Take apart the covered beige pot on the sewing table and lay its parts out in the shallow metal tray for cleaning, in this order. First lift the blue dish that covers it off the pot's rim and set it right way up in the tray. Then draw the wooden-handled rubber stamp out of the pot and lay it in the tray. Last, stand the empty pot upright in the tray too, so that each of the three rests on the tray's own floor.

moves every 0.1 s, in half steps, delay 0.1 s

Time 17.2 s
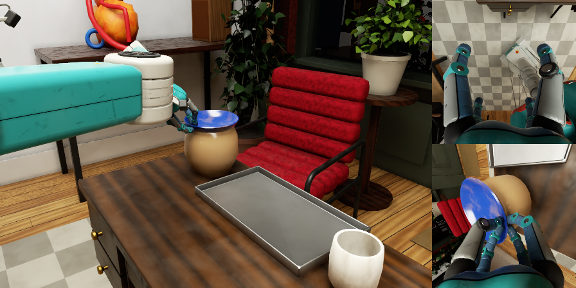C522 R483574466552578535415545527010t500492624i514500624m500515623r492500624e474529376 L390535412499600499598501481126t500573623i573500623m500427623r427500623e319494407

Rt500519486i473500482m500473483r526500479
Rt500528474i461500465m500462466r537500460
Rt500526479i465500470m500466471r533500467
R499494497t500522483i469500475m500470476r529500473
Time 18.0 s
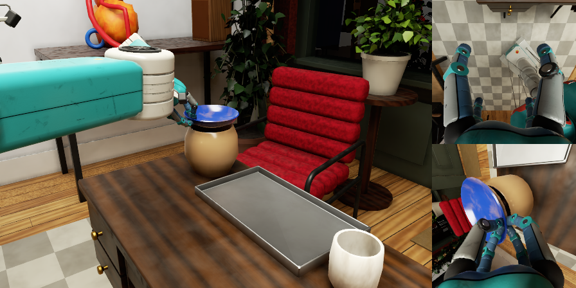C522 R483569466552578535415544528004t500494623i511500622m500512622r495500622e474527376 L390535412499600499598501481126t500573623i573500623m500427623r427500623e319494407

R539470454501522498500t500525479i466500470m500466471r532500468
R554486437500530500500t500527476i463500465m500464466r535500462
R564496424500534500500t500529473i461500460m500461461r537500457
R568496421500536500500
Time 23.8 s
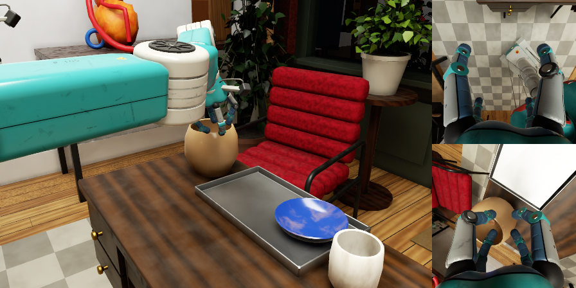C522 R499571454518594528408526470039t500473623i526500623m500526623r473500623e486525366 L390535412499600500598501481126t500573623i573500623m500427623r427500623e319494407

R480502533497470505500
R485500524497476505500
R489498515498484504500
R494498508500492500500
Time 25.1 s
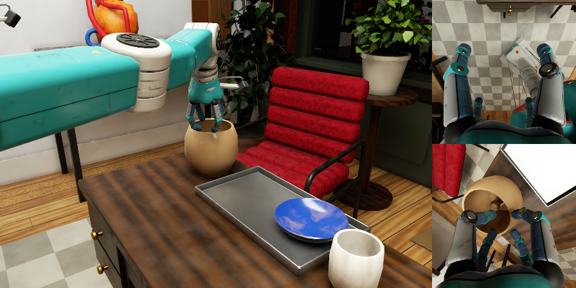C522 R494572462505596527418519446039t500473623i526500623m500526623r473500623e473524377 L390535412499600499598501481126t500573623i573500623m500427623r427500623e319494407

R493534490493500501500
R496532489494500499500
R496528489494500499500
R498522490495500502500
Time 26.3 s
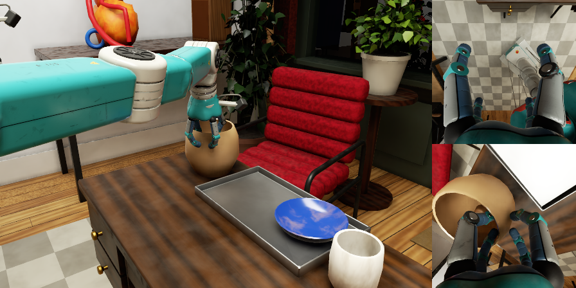C522 R493582460504598521418515445033t500476623i522500623m500522623r476500623e470528379 L390535412499600499598501481126t500573623i573500623m500427623r427500623e319494407

Rt500506500i495500500m500495500r505500500
Rt500506500i495500500m500495500r506500500
Rt500506500i494500500m500495500r506500500
Rt500507499i499500499m500499500r506500499
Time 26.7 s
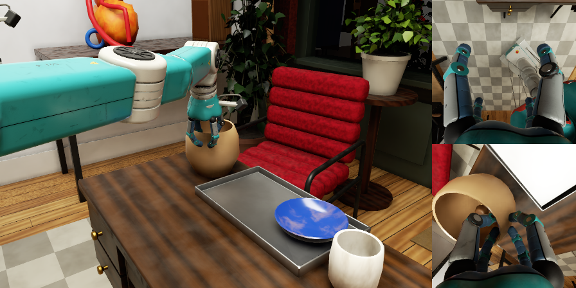C522 R493582460504598521418515445023t500481624i518500624m500517623r481500624e470528379 L390535412499600499598501481126t500573623i573500623m500427623r427500623e319494407

Rt500508499m500500499r507500499
Rt500508499m500500499r507500499
Rt500508499r507500499
Rt500508499r507500500
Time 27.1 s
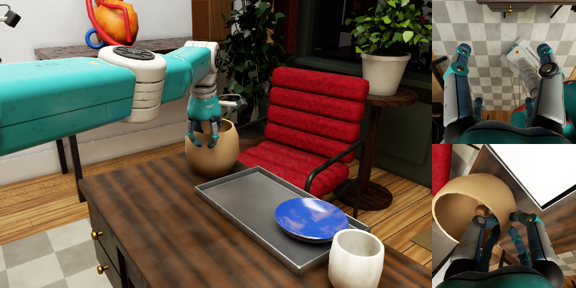C522 R493582460504598520418514445019t500486625i519500624m500518623r486500624e470528379 L390535412499600499598501481126t500573623i573500623m500427623r427500623e319494407

Rt500508498i499500499r506500499
Rt500509498r507500499
Rt500509498r508500499
Ri499500499m500498499
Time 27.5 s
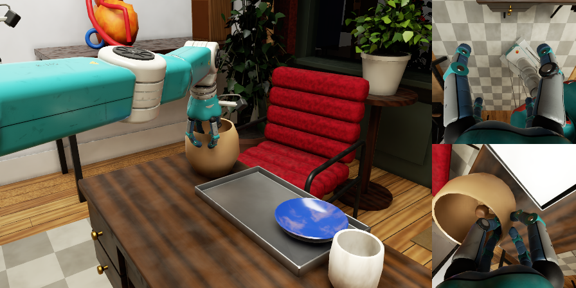C522 R493582460503598520418514445015t500491625i521500624m500520624r491500624e470528379 L390535412499600499598501481126t500573623i573500623m500427623r427500623e319494407

Rt500508495i490500496m500490496r509500494
Rt500513491i481500492m500481491r517500488
Rt500517488i475500487m500475487r522500483
R500494500
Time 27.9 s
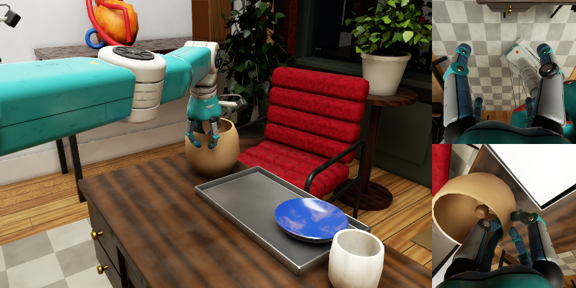C522 R493582459503598520418514445013t500493624i521500623m500519623r495500622e470528379 L390535412499600499598501481126t500573623i573500623m500427623r427500623e319494407

R501482503t500512492i482500491m500482491r513500491
R499470502501500498500i481500491m500481490r514500491
R485466489498500499500t500514491i479500489m500479489r516500489
R472474476493500501500t500516490i477500488m500477487r518500487
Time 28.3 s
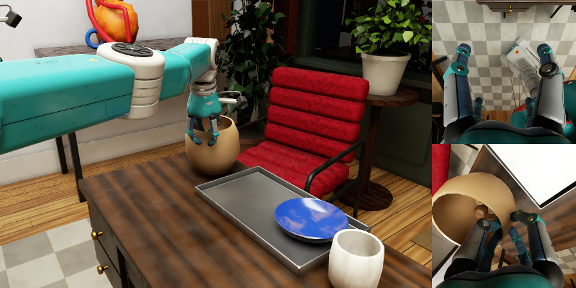C522 R492580459503598518418513445012t500493623i520500623m500519623r496500622e469527379 L390535412499600499598501481126t500573623i573500623m500427623r427500623e319494407

R460482462488500503500i477500487m500477487r519500486
R450488457485498504500t500513492i482500491m500483491r515500490e537500469
R443490451483498503500t500509495i489500495m500489495r509500495e532500475
R444492450483500503500t500506497i492500497m500493497r505500497e525502481
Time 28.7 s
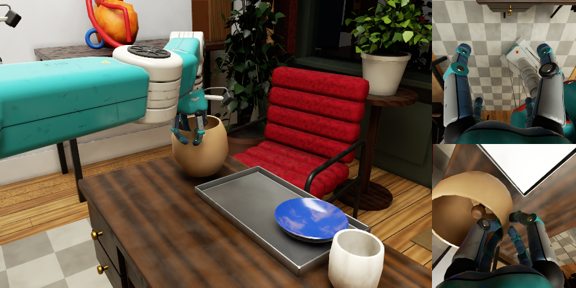C522 R483578451501600507418505444009t500493623i517500623m500516622r496500621e477527374 L390535412499600499598501481126t500573623i573500623m500427623r427500623e319494407

R445494452483500503500e517504482
R445496452482500505500e512504488
R450494457485500504500
R457494460488500503500
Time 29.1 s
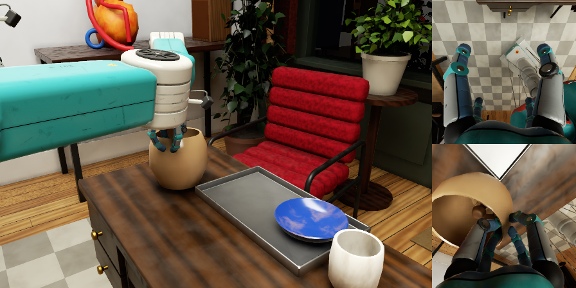C522 R472579440499600493417495444011t500492624i518500623m500516623r495500622e480528371 L390535412499600499598501481126t500573623i573500623m500427623r427500623e319494407

R471500473492500503500
R484508486495500502500
R492512494
R496514498t500508496i492500496m500492496r508500496
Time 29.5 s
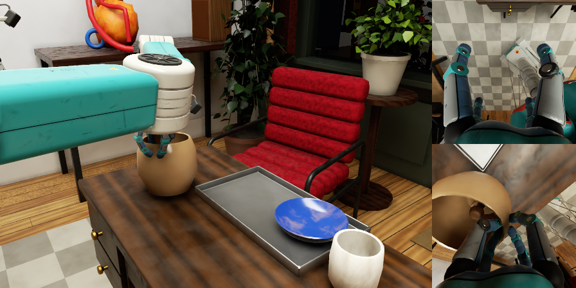C522 R466580435497599487417490445010t500493623i517500623m500516622r495500622e481529370 L390535412499600500598501481126t500573623i573500623m500427623r427500623e319494407

Rt500509495i491500495m500491495r509500495
R500502500t500510495i490500495m500490495r510500494
Rt500511494i490500495m500489495r512500493
Rt500511493i489500494m500488494r513500492
R500500500i489500494
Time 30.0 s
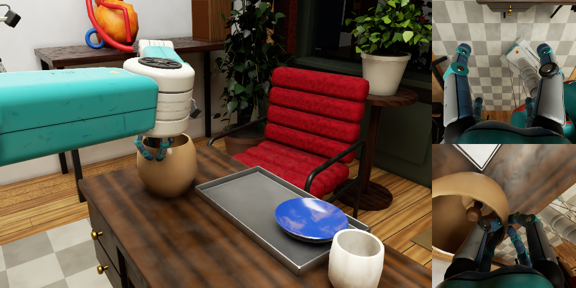C522 R466582435497599487417490445007t500494623i515500621m500514621r495500622e481531370 L390535412499600499598501481126t500573623i573500623m500427623r427500623e319494407

Rt500504496i494500497m500493497r506500496
R498498499t500492499i503500500m500503500r492500500
Rt500483500i510500502m500510501r482500501
Rt500484501i511500503m500511502r480500502
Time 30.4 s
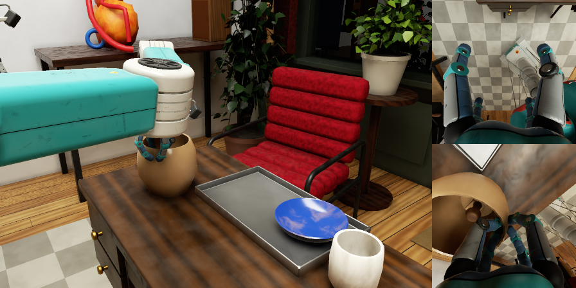C522 R466583436497599487417490444009t500491622i514500621m500514622r494500621e481531370 L390535412499600499598501481126t500573623i573500623m500427623r427500623e319494407

Ri509500502m500509502r483500502
Ri504500501r493500501
Ri501500500m500501500
hold
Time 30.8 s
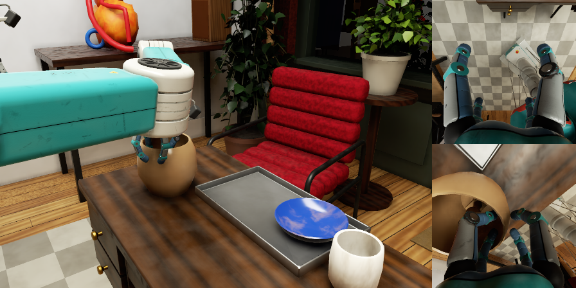C522 R466583436497599487418490444035t500476623i525500623m500524623r475500623e481531370 L390535412499600499598501481126t500573623i573500623m500427623r427500623e319494407

hold
R501480503
R503464508
R503456512
R503460517503500499500t500505500i496500500m500496500r505500500
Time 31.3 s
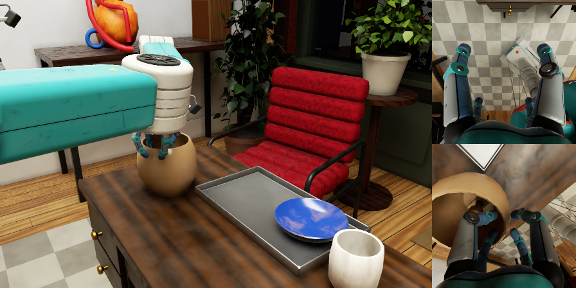C522 R466579437497599487417490444035t500476623i525500623m500524623r475500623e480529371 L390535412499600499598501481126t500573623i573500623m500427623r427500623e319494407

R508468530510500498500t500506500i495500500m500495500
R512480541517500497500i495500500m500495500r506500500
R512488541517500497500t500504498i493500498m500494498r507500498
R511492534514500498500t500501500i498500500m500498500r502500500
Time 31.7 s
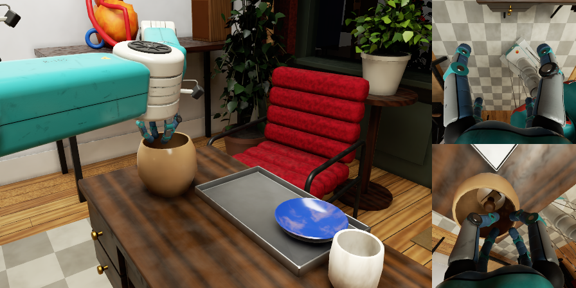C522 R468573443498600493417495444026t500481623i521500623m500520623r479500623e477526374 L390535412499600500598501481126t500573623i573500623m500427623r427500623e319494407

R505494518508500497500
hold
R500496500
hold
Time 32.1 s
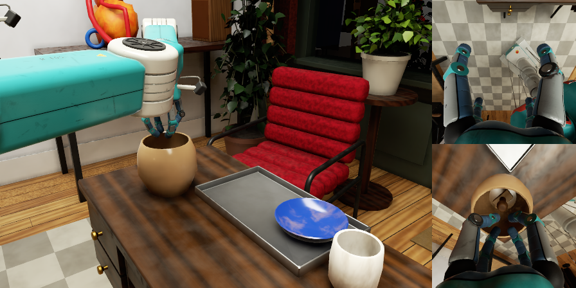C522 R469572448500600500417500444023t500482623i518500623m500518623r482500623e475525376 L390535412499600499598501481126t500573623i573500623m500427623r427500623e319494407

hold
R500518500500504500500
R502538501500508500500
R504546502500510500500
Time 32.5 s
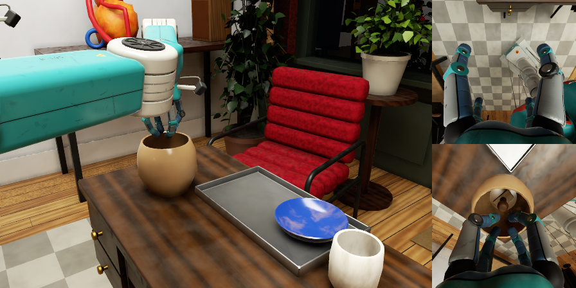C522 R470574449500600500417500444023t500482623i519500623m500518623r482500623e475526376 L390535412499600500598501481126t500573623i573500623m500427623r427500623e319494407

R504540502502508501500
R501534498
R501528498500502500500
R501520498
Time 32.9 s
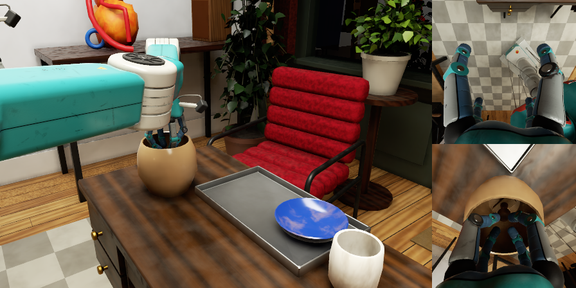C522 R470583449500600500414500449023t500482623i519500623m500518623r482500623e474531376 L390535412499600499598501481126t500573623i573500623m500427623r427500623e319494407

R498514499
R499512497
R501512498t500497500i503500500m500502500r498500500
R502510496
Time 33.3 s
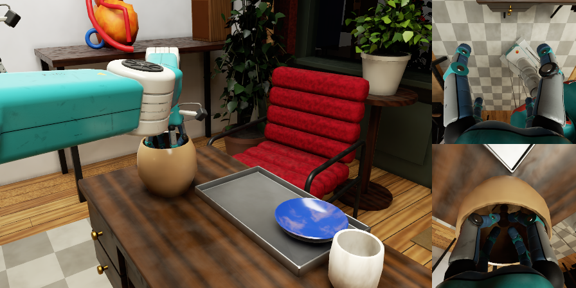C522 R470587449500600500414500449023t500482623i518500623m500518623r482500623e474533376 L390535412499600499598501481126t500573623i573500623m500427623r427500623e319494407

R502508496i504500500m500502500r498500500
R502506496
R501504498t500496500i506500500m500504500r497500500
R501504498m500503500r497500500
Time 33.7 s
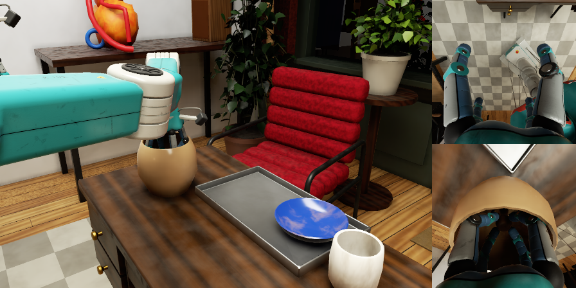C522 R470590449500600500414500449028t500479623i521500623m500520623r479500623e473534376 L390535412499600499598501481126t500573623i573500623m500427623r427500623e319494407

R501504498i505500500
R503504499t500498499
R503506499
R501508498
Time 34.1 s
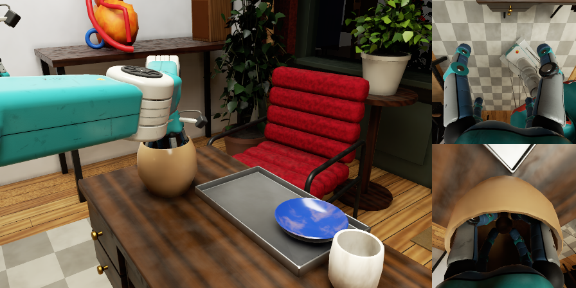C522 R470591449500600500414500449034t500476623i525500623m500523623r477500623e473535376 L390535412499600499598501481126t500573623i573500623m500427623r427500623e319494407

R501512498m500499499r502500499
R499512497t500504499i493500498m500493497r507500497
R499510497t500509497i486500495m500487494r513500494
R498508499t500501501i498500501m500502501r498500501
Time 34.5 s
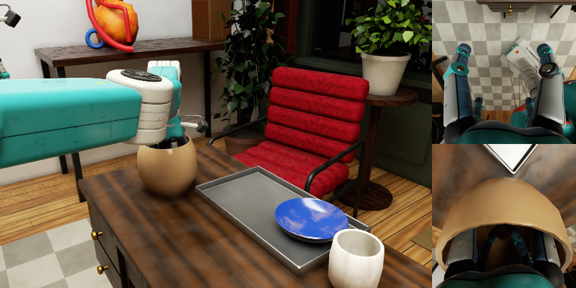C522 R470594449500600500414500449032t500476622i525500623m500521622r479500622e473536376 L390535412499600499598501481126t500573623i573500623m500427623r427500623e319494407

R498504499t500501500i497500499m500499500r501500500
Rt500496502i506500502m500508503r492500503
Ri504500501
R501498498
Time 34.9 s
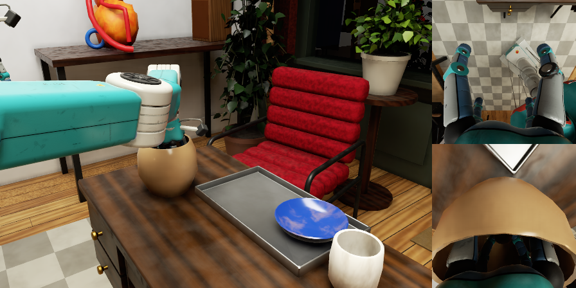C522 R470596449500600500414500449026t500479622i519500621m500519621r481500622e472537376 L390535412499600499598501481126t500573623i573500623m500427623r427500623e319494407

Ri502500501
Rt500504500i497500500m500497500r504500500
Ri496500500
Rt500505500i496500500m500496500r505500500
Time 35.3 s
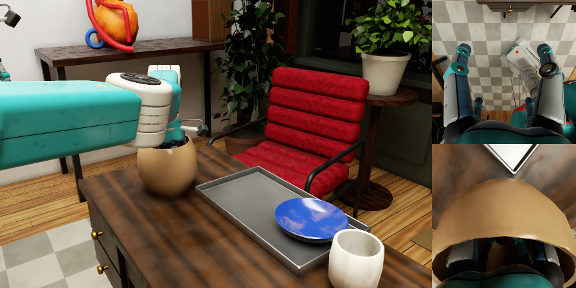C522 R470596449500600500414500449032t500478623i523500623m500523623r477500623e472537376 L390535412499600499598501481126t500573623i573500623m500427623r427500623e319494407

Rt500504500i496500500m500496500r505500500
Rt500504500i496500500m500496500r505500500
Rt500504500i496500500m500496500r505500500
Rt500504500i496500500m500496500r505500500
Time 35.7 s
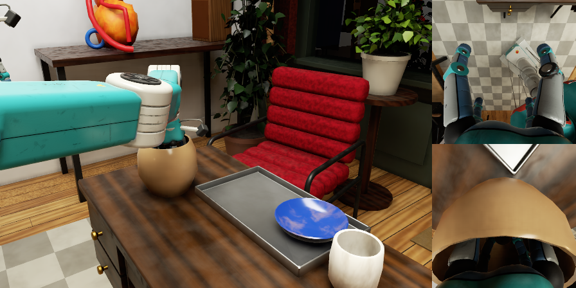C522 R470596449500600500414500449021t500483623i518500623m500518623r483500623e472537376 L390535412499600499598501481126t500573623i573500623m500427623r427500623e319494407

Rt500504500i496500500m500496500r505500500
Rt500505500i496500500m500496500r506500500
Rt500501499i499500499m500499499r503500498
Rt500506496i490500495m500490495r511500494
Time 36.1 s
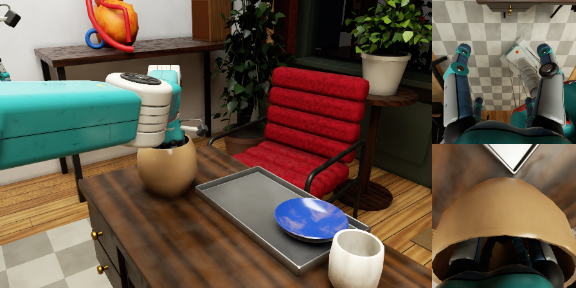C522 R470596449500600500414500449015t500487624i515500623m500515623r487500624e472537376 L390535412499600499598501481126t500573623i573500623m500427623r427500623e319494407

Rt500512492i482500489m500482489r519500488
R499494497t500515491i478500486m500478486r522500485
R499478497i479500487m500479487
R500460500r521500486e507476499
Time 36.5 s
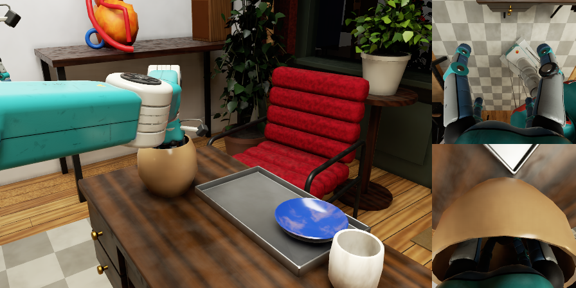C522 R470596449500600500414500449012t500488622i514500622m500513622r489500623e472537376 L390535412499600499598501481126t500573623i573500623m500427623r427500623e319494407

R500450500m500480488r521500487
R499448497
R499444497
R501436498
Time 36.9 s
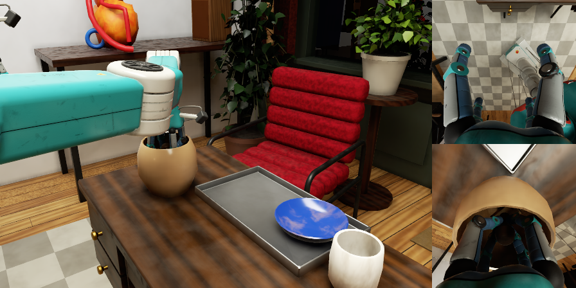C522 R470587449500600500414500449011t500488622i514500622m500513622r489500622e474532376 L390535412499600499598501481126t500573623i573500623m500427623r427500623e319494407

R498426499
R499416497
R502412496
R509414491500498500500
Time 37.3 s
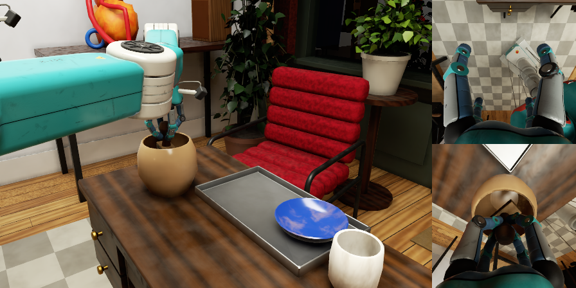C522 R470572449500600500414500449011t500488622i514500622m500513622r489500622e475525376 L390535412499600499598501481126t500573623i573500623m500427623r427500623e319494407

R531434472500496500500
R555456453500496500500
R573478439500494500500e564490439
R578492433500492500500
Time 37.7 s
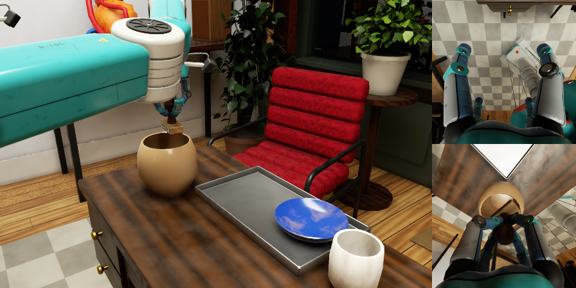C522 R477559444500600500415500448011t500488622i514500622m500513622r489500622e480519372 L390535412499600499598501481126t500573623i573500623m500427623r427500623e319494407

R578504433500494500500
R578514433501496498500
R573528437
R570540440500498500500
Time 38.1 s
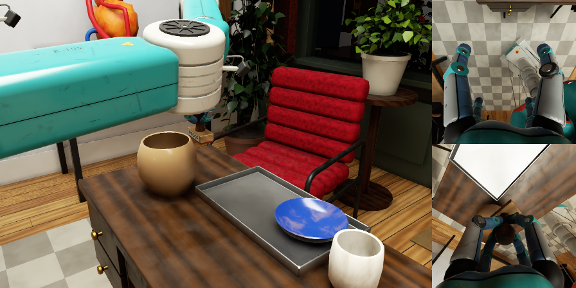C522 R494560430500600500417500444011t500488622i514500622m500513622r489500622e493519357 L390535412499600499598501481126t500573623i573500623m500427623r427500623e319494407

R566550443
R566554445
R565556446
R561556449501500498500
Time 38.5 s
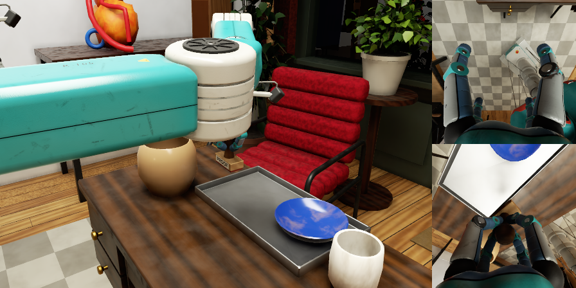C522 R508571418499600500418499443011t500488622i514500622m500513622r489500622e500523345 L390535412499600499598501481126t500573623i573500623m500427623r427500623e319494407

R545554461e513512468
R530554474e507512481
R516554485
R505556494
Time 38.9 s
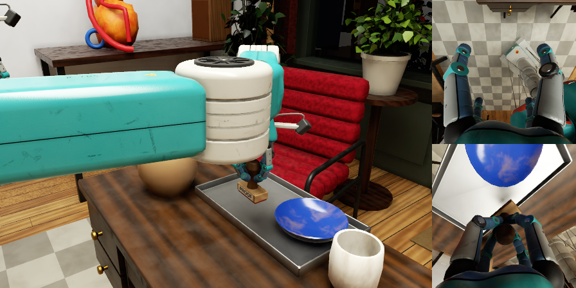C522 R518584409500600500418500443011t500488622i514500622m500513622r489500622e503526338 L390535412499600500598501481126t500573623i573500623m500427623r427500623e319494407

R501544498
R501532498i479500487m501480488
R499522497m501480488
R498516499m501480488
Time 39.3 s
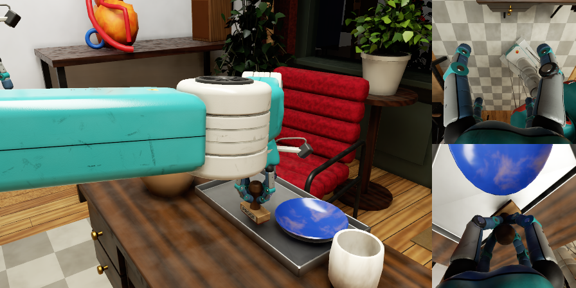C522 R519594409500600500418500443011t500488622i514500622m500513622r489500622e503530338 L390535412499600499598501481126t500573623i573500623m500427623r427500623e319494407

R498508499m501480488
Rm501480488
Rm501480488
Rm501480488
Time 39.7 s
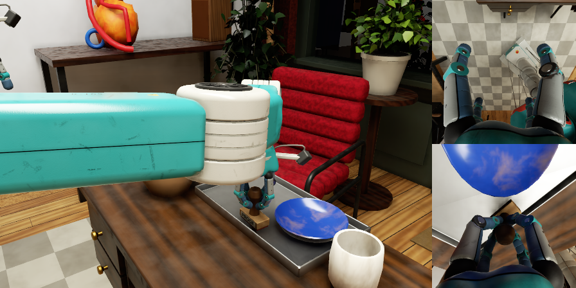C522 R519597409500600500418500443011t500488622i514500622m500513622r489500622e503531338 L390535412499600500598501481126t500573623i573500623m500427623r427500623e319494407

R501498498m502480488
R501502498m502480488
R501504498m502480488
R501504498m502480488
R498502499t500510495i483500491m501484491r516500491
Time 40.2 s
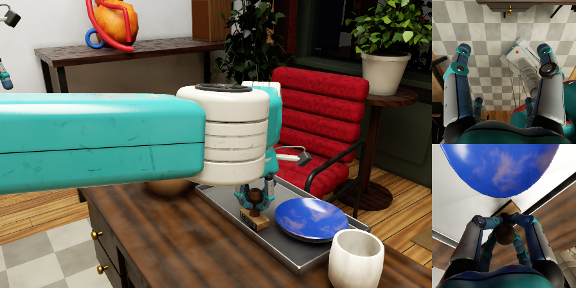C522 R519598409500600500418500443011t500488622i514500622m500513622r489500622e502532338 L390535412499600499598501481126t500573623i573500623m500427623r427500623e319494407

Rt500503498i494500497m500494497r506500497
Rt500499500i501500500m500501500r499500500
Rt500498500i502500500m500502500r498500500
Rt500497500i503500500m500503500r497500500
Rt500496500i504500500m500504500r496500500
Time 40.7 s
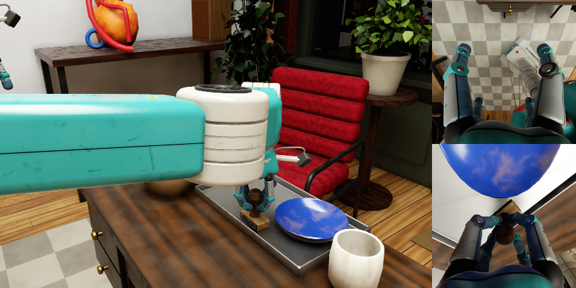C522 R519598409500600500418500443015t500486622i515500623m500515622r487500623e502532338 L390535412499600500598501481126t500573623i573500623m500427623r427500623e319494407

Rt500489500i511500500m500511500r488500500
Ri509500500
Ri507500501m500507501
Rt500497501
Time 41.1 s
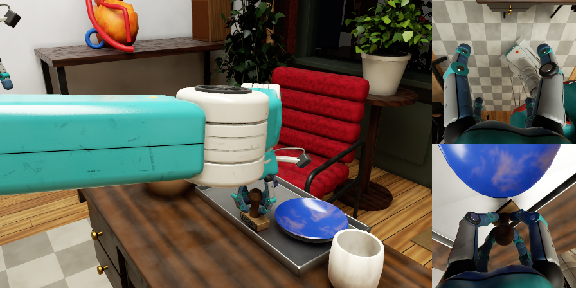C522 R519598409500600500418500443033t500477623i523500622m500523622r478500623e502532338 L390535412499600499598501481126t500573623i573500623m500427623r427500623e319494407

hold
Rm500501500r499500500
hold
Rr499500500
hold
R501494498
R501476498
R501456498
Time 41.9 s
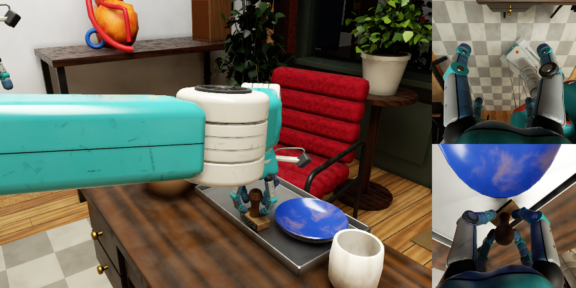C522 R519598409500600500418500443039t500474623i526500623m500526623r474500623e502532338 L390535412499600499598501481126t500573623i573500623m500427623r427500623e319494407

R499444497
R496438500
R483440508498500499500
R469444514497502501500
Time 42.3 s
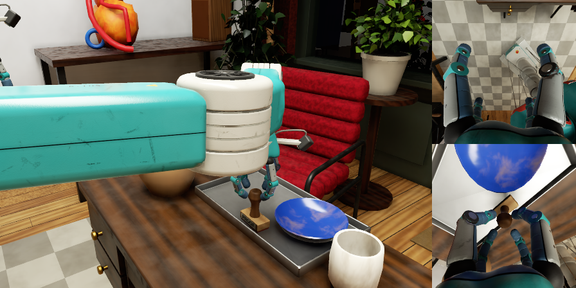C522 R519588409500600500418500443039t500474623i526500623m500526623r473500623e503528337 L390535412499600500598501481126t500573623i573500623m500427623r427500623e319494407

R445456527496502503500
R427462539495502502500
R418466543495502502500e479494550
R415466544495504502500e475488553
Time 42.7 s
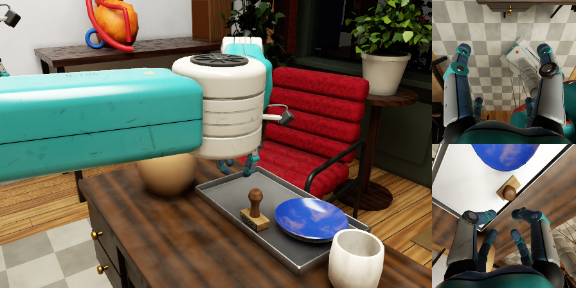C522 R508578415499600498417498444039t500474623i526500623m500526623r473500623e501525343 L390535412499600500598501481126t500573623i573500623m500427623r427500623e319494407

R414470544495504502500
R413478545495504502500
R412486547495504502500
R413494545495504502500
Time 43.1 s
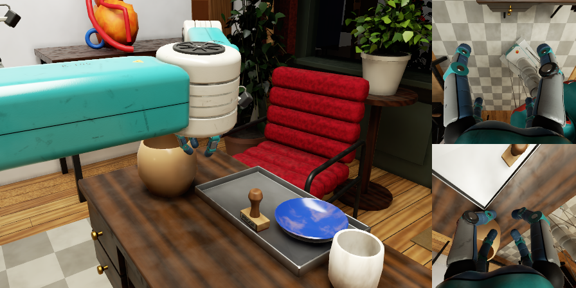C522 R490572425498600494415495447039t500474623i526500623m500526623r473500623e495524355 L390535412499600500598501481126t500573623i573500623m500427623r427500623e319494407

R418500543
R428502537497502501500
R442502530497502501500
R459502521497502501500
